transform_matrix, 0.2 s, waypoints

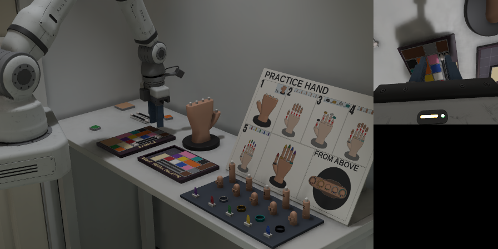R 493 222 58, 0 0 -100, 18 -98 0, 37. Base. Camera -34 -1532 737, 31 88 -35, 94 -35 -4
matrix: 0.984 0.177 0.000 0.493 0.177 -0.984 -0.001 0.222 0.000 0.001 -1.000 0.058; gripper: 0.037
base: 0.000 0.000 0.000

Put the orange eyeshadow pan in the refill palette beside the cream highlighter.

matrix: 0.992 0.125 0.000 0.520 0.125 -0.992 -0.001 0.279 -0.001 0.001 -1.000 0.058
